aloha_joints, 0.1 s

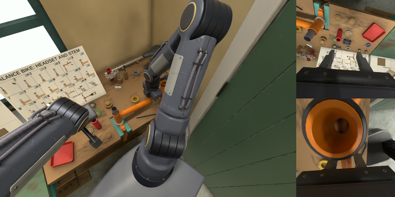R joints 57 18 16 126 -43 30 -79, 269 -412 838, -1 0 -100, -95 30 0, 40. L joints -72 27 -17 114 -32 43 68, 339 -72 1022, 42 -7 -90, 16 99 0, 59. Torso joints 512. Base. Camera 15 -57 1513, 34 -43 -84, -78 -62 0
[-1.253, 0.472, -0.293, 1.989, -0.565, 0.752, 1.179, 0.53, 0.996, 0.315, 0.274, 2.201, -0.752, 0.515, -1.372, 0.36, 0.512, 0.000, 0.000, 0.000]

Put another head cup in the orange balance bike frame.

[-1.114, 0.432, -0.232, 1.947, -0.478, 0.804, 0.928, 0.53, 1.017, 0.248, 0.320, 2.193, -0.662, 0.581, -1.446, 0.55, 0.512, 0.000, 0.000, 0.000]
